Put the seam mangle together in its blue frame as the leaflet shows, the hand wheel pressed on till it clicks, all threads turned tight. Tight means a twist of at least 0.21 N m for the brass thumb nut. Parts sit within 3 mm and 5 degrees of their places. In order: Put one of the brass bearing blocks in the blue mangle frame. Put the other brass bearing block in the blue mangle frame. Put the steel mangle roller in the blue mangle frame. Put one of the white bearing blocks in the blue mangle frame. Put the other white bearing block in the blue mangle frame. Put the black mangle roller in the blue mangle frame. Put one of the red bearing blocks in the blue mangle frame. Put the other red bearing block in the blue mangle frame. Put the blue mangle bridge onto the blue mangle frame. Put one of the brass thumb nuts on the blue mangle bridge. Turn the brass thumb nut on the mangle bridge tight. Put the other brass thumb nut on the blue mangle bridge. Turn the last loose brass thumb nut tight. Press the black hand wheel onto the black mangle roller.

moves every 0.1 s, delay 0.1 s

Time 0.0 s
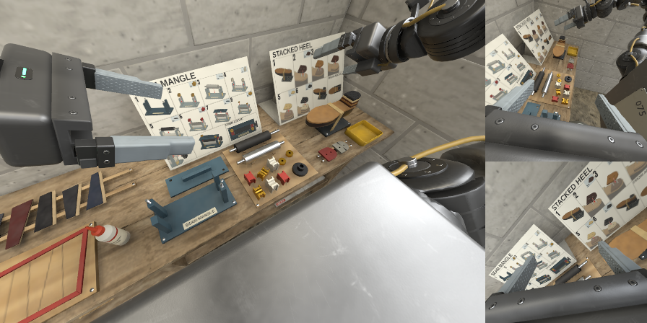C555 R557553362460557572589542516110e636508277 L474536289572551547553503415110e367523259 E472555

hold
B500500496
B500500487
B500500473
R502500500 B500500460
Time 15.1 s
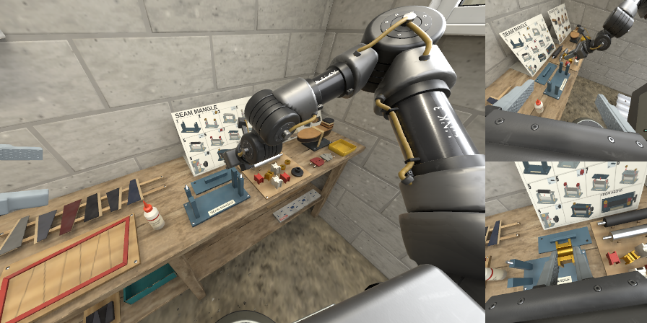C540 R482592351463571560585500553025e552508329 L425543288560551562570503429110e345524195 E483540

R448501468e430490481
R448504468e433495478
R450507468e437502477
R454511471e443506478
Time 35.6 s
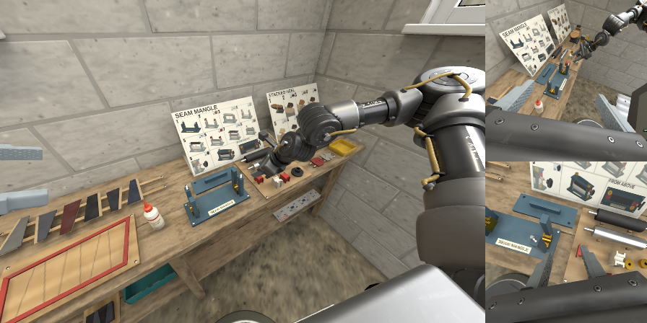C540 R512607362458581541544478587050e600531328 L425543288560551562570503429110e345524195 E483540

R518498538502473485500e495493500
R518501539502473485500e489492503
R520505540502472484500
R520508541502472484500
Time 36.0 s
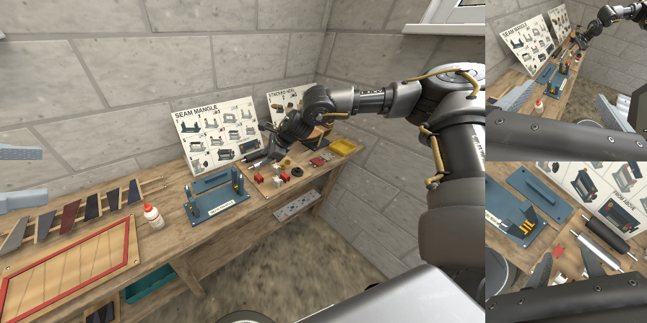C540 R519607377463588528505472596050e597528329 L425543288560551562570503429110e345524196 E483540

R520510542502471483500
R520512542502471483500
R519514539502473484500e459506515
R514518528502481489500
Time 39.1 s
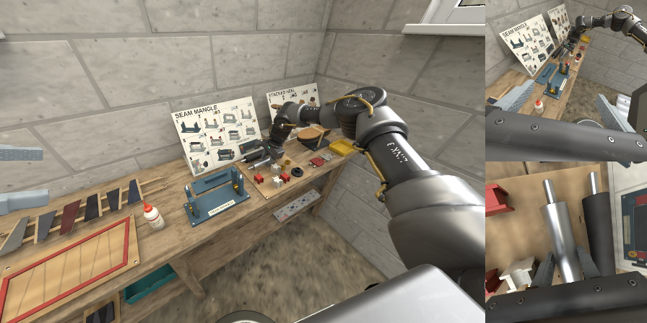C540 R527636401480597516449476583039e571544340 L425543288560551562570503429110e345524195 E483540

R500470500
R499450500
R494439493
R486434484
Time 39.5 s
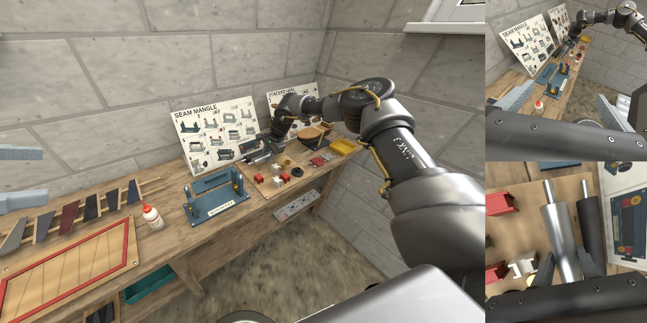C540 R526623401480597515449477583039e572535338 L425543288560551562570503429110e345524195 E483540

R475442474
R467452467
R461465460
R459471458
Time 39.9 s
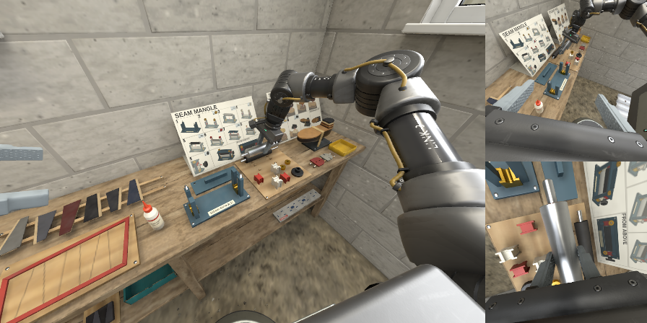C540 R515607390480597516449476583039e572524335 L425543288560551562570503429110e345524195 E483540

R458475456
R458478455
R457483455
R457487454
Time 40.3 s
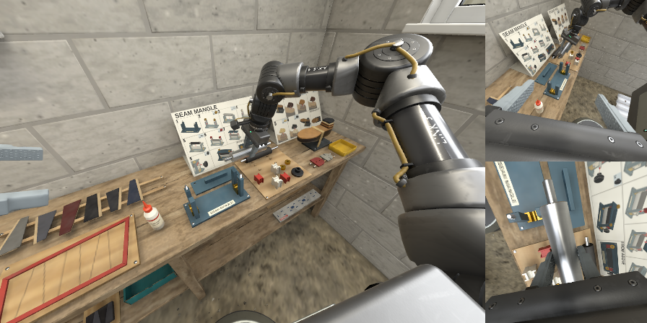C540 R501601375480597516449476583039e568520334 L425543288560551562570503429110e345524195 E483540

R457492454e473491497
R457494454e470493497
R457497455e466495497
R457499454e463496496
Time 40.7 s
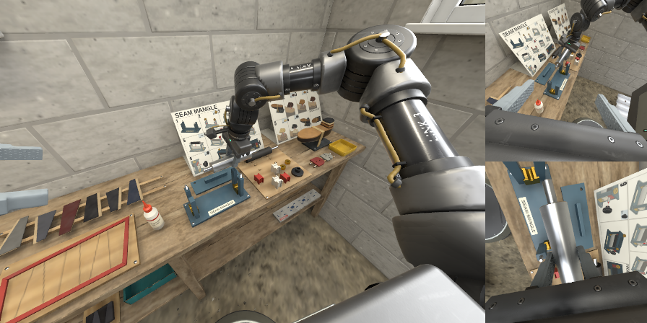C540 R483600356480597516449476583039e555516333 L425543288560551562570503429110e345524195 E483540

R465507462e467501498
R476518473e475509501
R489526486e485516505
R498529495e492519506
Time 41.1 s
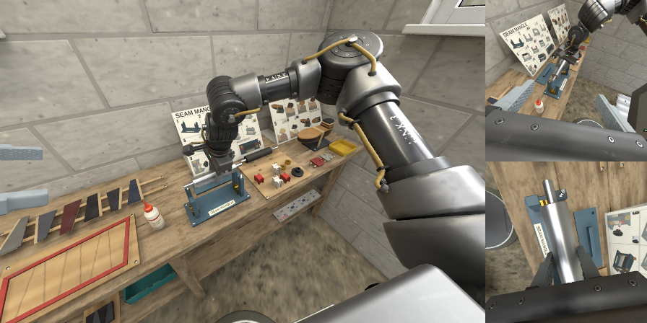C540 R472608346480597516449476583039e544520334 L425543288560551562570503429110e346524195 E483540

R502528499e496520507
R502527499e497519506
R501524498e497516505
R501521498e496515504
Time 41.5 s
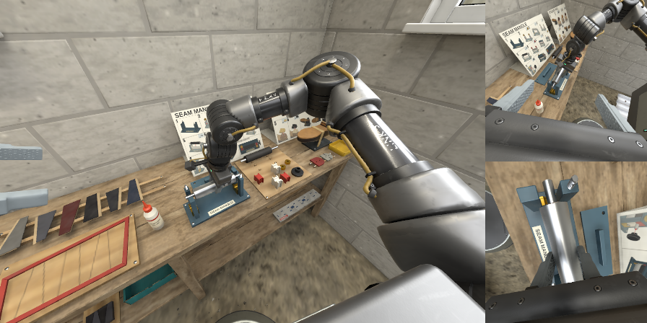C540 R472620345480597515449476583039e542528336 L425543288560551562570503429110e345524195 E483540

R501514498e498511503
Re500504501
hold
hold
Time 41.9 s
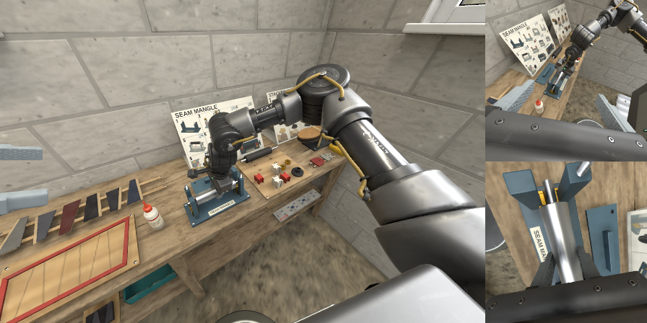C540 R472625345480597515449476583039e541532337 L425543288560551562570503429110e345524195 E483540

hold
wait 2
R501494499
hold
R501493498
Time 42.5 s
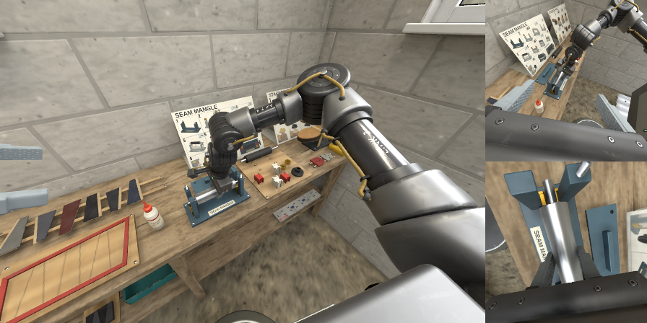C540 R472625345480597515449476583039e541531337 L425543288560551562570503429110e345524195 E483540

hold
hold
hold
R500497499500500501500
R500500499
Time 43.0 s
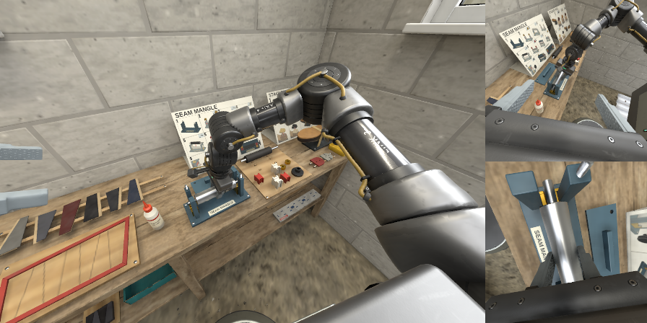C540 R472625345480597515449476583039e541531337 L425543288560551562570503429110e345524195 E483540

R501503499
R501503499
R501505498
R501507498
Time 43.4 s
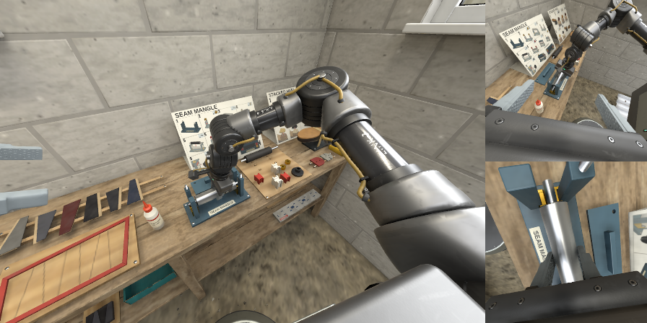C540 R472628345479597515449476583039e541534337 L425543288560551562570503429110e345524195 E483540

R501507498
R501504499
hold
R501497499
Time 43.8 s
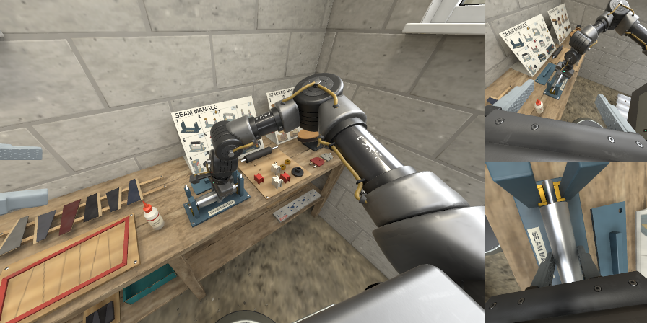C540 R472632345479597515449476583039e541537338 L425543288560551562570503429110e345524195 E483540

hold
hold
R501495499
hold
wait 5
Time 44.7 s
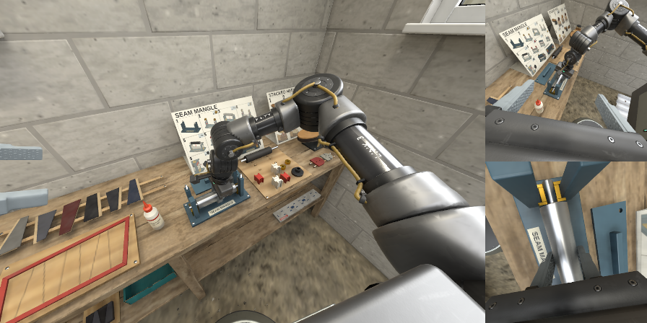C540 R472632345479597515449476583039e541537338 L425543288560551562570503429110e345524195 E483540

hold
R501494499500500500510
R500499499
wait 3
R503494499
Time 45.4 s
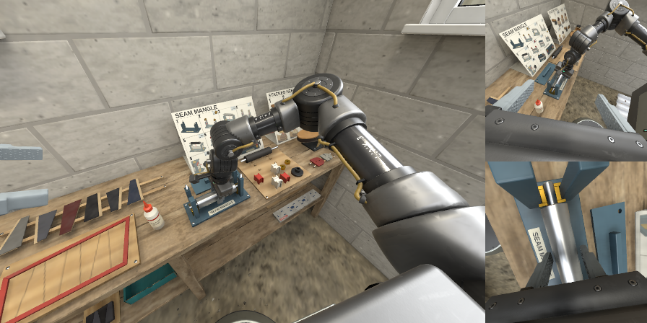C540 R471631346479597515449476583049e540537339 L425543288560551562570503429110e345524196 E483540

R505482497
R512466496500503501500
R520455497499508502500
R531453503498517504500
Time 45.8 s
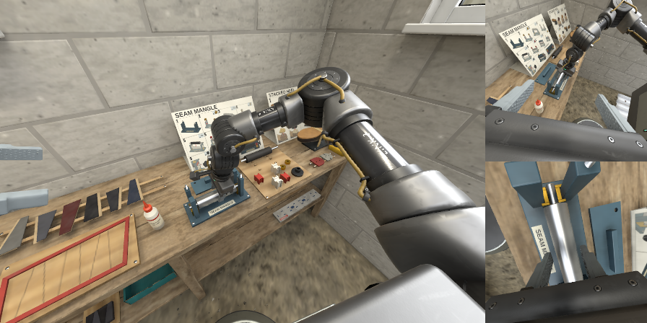C540 R474625344479597515450476583049e543532338 L425543288560551562570503429110e345524195 E483540

R540458511497526506500
R546465516496533508500
R548469517495534509500e556487492
R549475517495534509500e555490490
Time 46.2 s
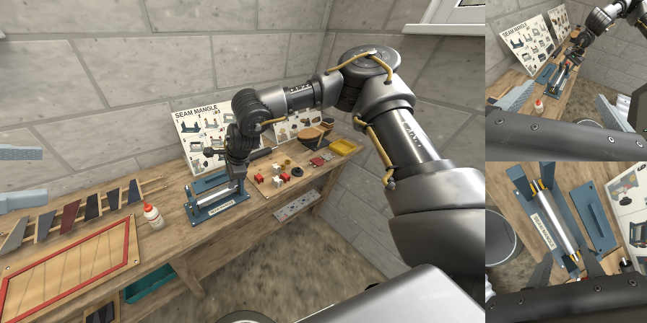C540 R490607348477595520485476596049e567522335 L425543288560551562570503429110e345524195 E483540

R548482517496534509500
R547493517496535508500
R548502518496535508500
R548512518495534508500
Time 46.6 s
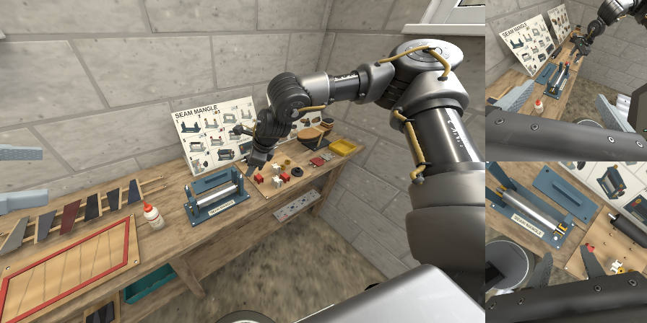C540 R506602354475594525527482595049e581521332 L425543288560551562570503429110e345524196 E483540

R549520518495534509500
R549526517496534509500e539523490
R548530516496534508500
R538530513497527506500
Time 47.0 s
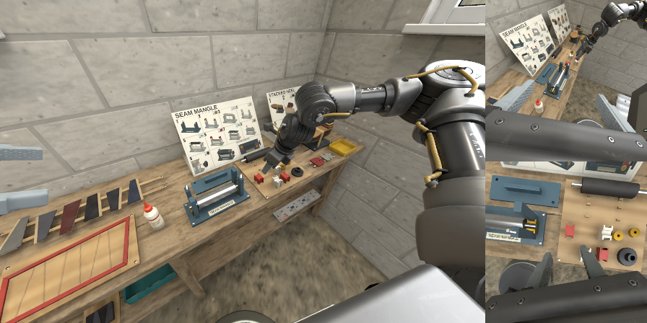C540 R524608361477593530568493573049e598529329 L425543288560551562570503429110e345524195 E483540

R524529508498517504500
R510521504
R503511501
hold
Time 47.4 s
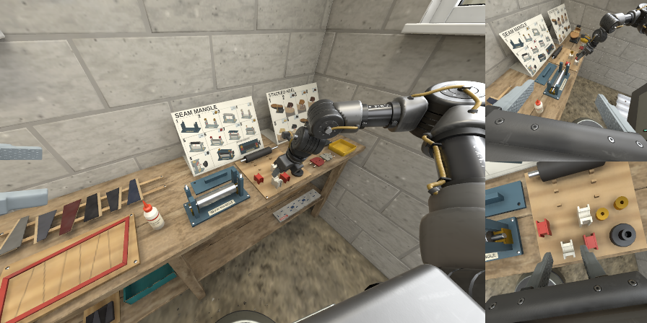C540 R535619365479592533585500553049e606538327 L425543288560551562570503429110e345524195 E483540

R500500500500501500500
hold
R500500500500500500500
R500501500500499500491
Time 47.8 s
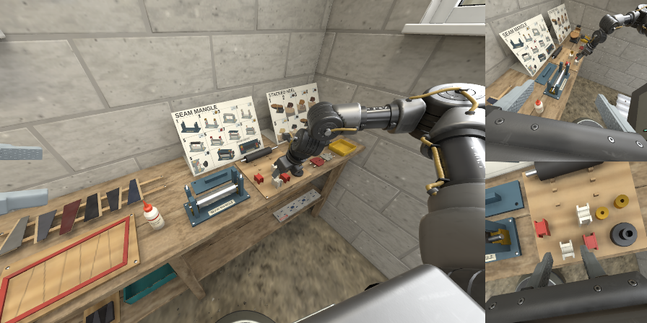C540 R535620365480592533585500552049e606538327 L425543288560551562570503429110e345524195 E483540

R500506500500500500500
R500514500
R500523500
R500528500
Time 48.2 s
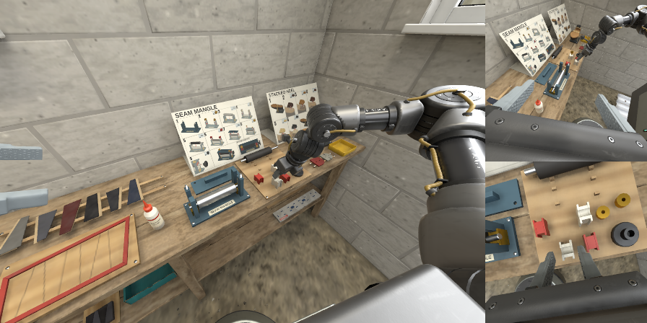C540 R535623365480592533585500552040e605541328 L425543288560551562570503429110e345524196 E483540

R500526500
R500519500
R500510500
hold
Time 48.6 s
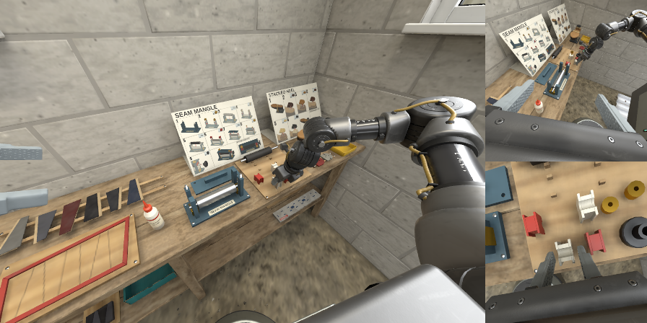C540 R535632365480592533585500552040e605545329 L425543288560551562570503429110e345524195 E483540

hold
hold
R500500500
hold
R500501500
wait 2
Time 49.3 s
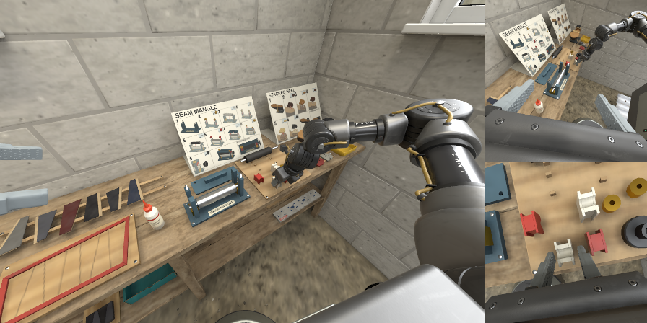C540 R535633365480592533585500552040e605546329 L425543288560551562570503429110e345524195 E483540

hold
R500500500500500500460
hold
hold
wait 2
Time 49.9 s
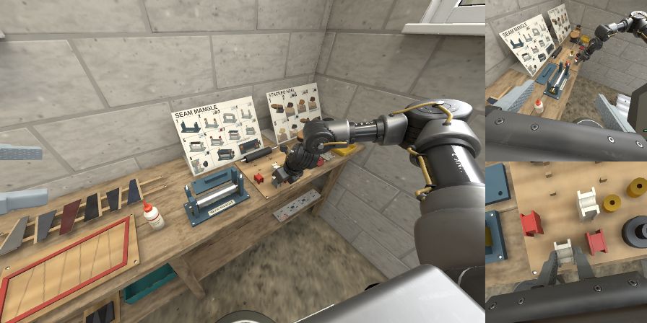C540 R535633365480592533585500552025e605546329 L425543288560551562570503429110e345524195 E483540

hold
R500498500
R500491500e499490499
R498481502
R493471510
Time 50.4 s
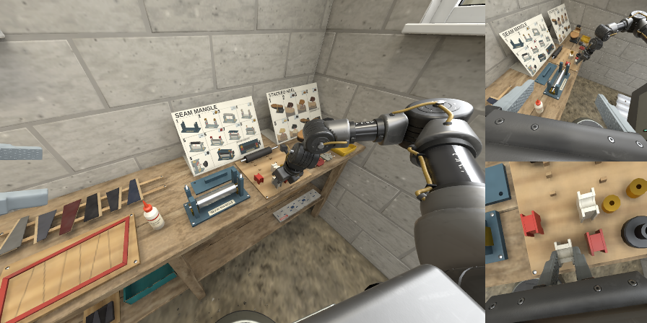C540 R535631365480592533585500552025e605543329 L425543288560551562570503429110e345524195 E483540

R487463518
R481458523
R474456520
R465458509
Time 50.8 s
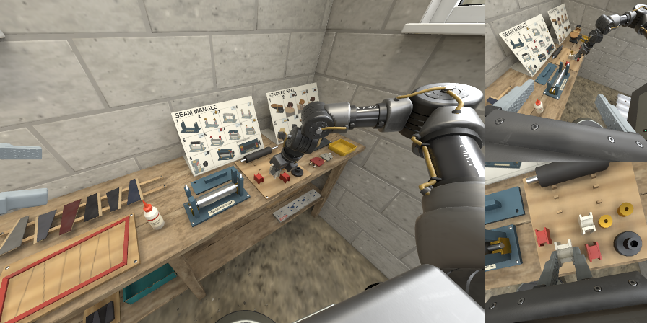C540 R531619371479592533585500552025e601537330 L425542288560551562570503429110e345524195 E483540

R458462496
R455469484e461473506
R453474476
R453477472
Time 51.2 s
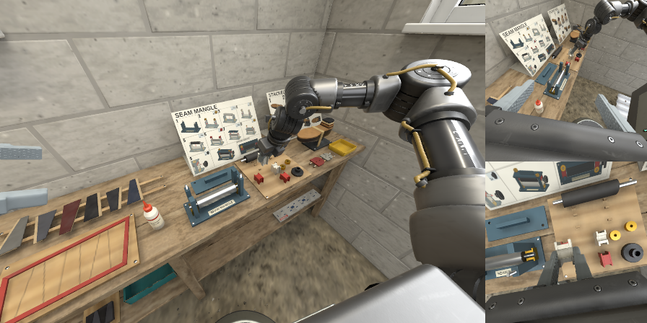C540 R516604371480592533585500552025e588527333 L425543288560551562570503429110e345524195 E483540

R452480471
R452483470
R451484470
R451487470e450479494
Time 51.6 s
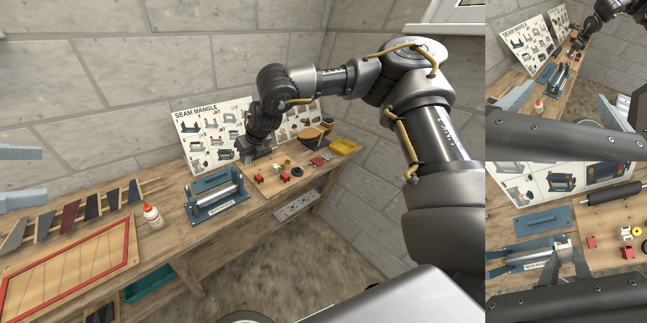C540 R496596358480592533585500552025e566518334 L425543288560551562570503429110e345524195 E483540

R451490470e447474488
R450493469e446477486
R449495468e446485486
R450498469
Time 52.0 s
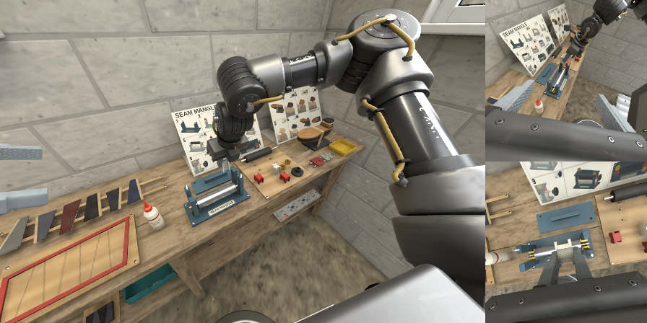C540 R476592347480592533585500552025e546510329 L425543288560551562570503429110e345524195 E483540

R450500470
R451502470
R456506473
R472514482
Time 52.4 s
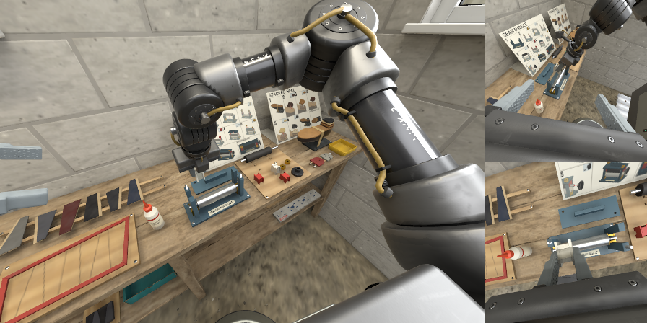C540 R457592335480592533585500552025e526510323 L425543288560551562570503429110e345524195 E483540

R488519492
R499515499
hold
hold
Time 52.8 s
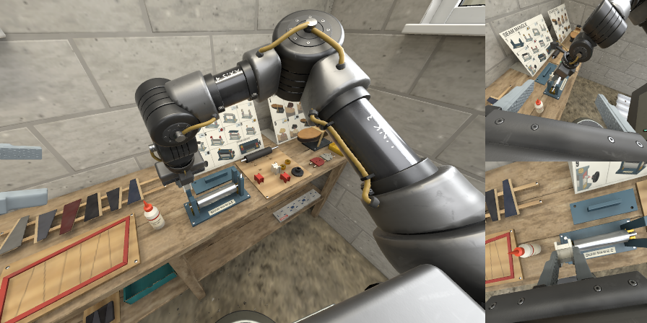C540 R452598332480592533585500552025e522513323 L425543288560551562570503429110e346524195 E483540

hold
hold
hold
R500511501500499500500
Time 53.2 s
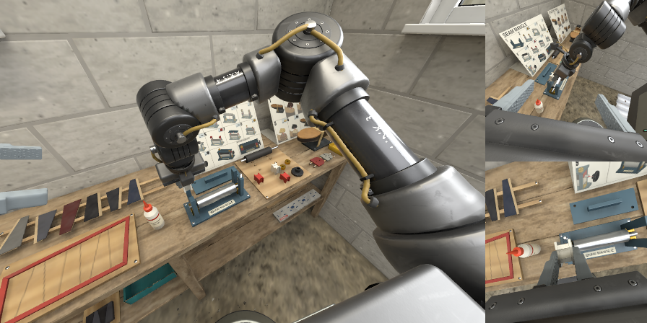C540 R452598332480592533585500552025e522513324 L425543288560551562570503429110e346524196 E483540

R500520501
R500523501
R500518501
R500515500
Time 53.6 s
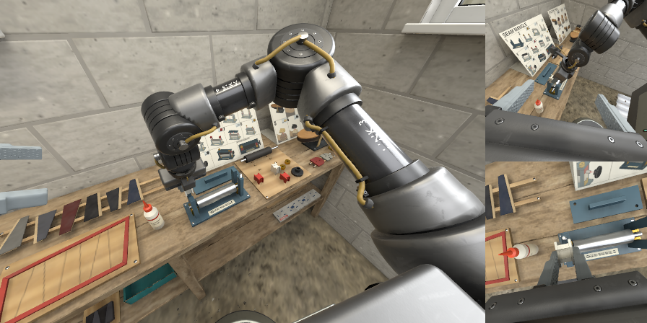C540 R452604332480592533585500553025e520517325 L425543288560551562570503429110e345524195 E483540

R500516499e495507501
R501524500
R500532501
R500535500
